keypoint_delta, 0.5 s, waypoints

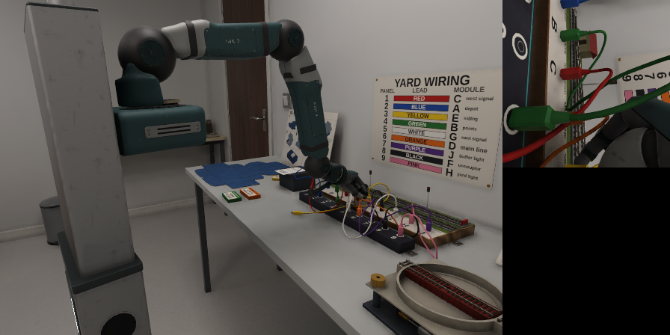R 361 363 971, 66 74 -15, 44 -22 87, 0, tips 12 37 124, 16 58 126, 7 45 63. Base. Camera 417, -1 24 97, 100 4 0

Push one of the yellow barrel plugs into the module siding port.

R498511495501501503505496510t505520492i505477491m500500500 B500500499
